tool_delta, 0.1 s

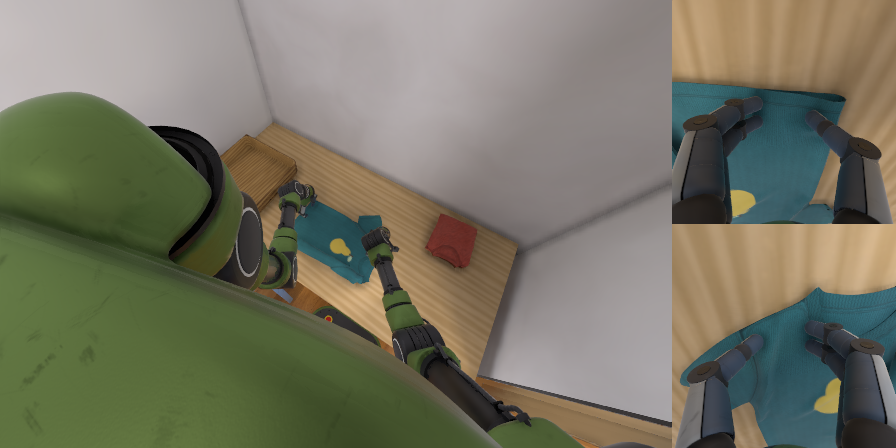R 172 938 356, 0 100 0, -56 0 -83, 46, tips 0 -32 145, 12 31 146, -12 31 146. L -131 937 558, 0 100 0, 56 0 83, 46, tips 0 32 145, 12 -31 146, -12 -31 146. Base. Camera 960, 0 89 45, 100 0 0

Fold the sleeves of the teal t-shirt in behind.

R500500502500500500501t500500500i500500500m500500500 L500500503500500500501t500500500i500499500m500500500 B500500500
